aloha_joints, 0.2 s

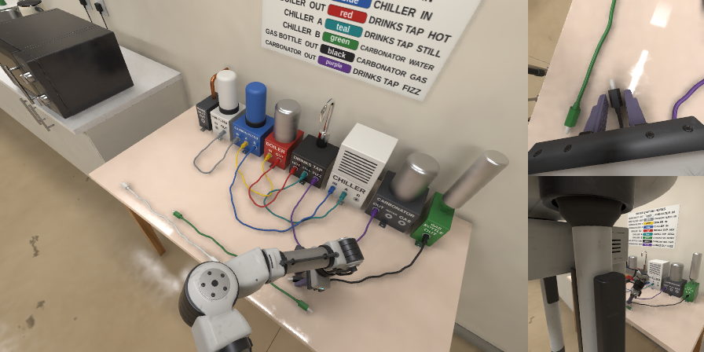R joints -69 94 110 107 -79 -92 -161, 640 227 17, -21 36 -91, 85 53 1, 28. Torso joints 674. Base. Camera 336 184 829, 55 35 -76, 57 -82 3
[-1.207, 1.644, 1.926, 1.868, -1.383, -1.611, -2.816, 0.25, 0.674, 0.000, 0.000, 0.000]

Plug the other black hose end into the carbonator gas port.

[-1.206, 1.643, 1.927, 1.867, -1.382, -1.611, -2.816, 0.00, 0.674, 0.000, 0.000, 0.000]
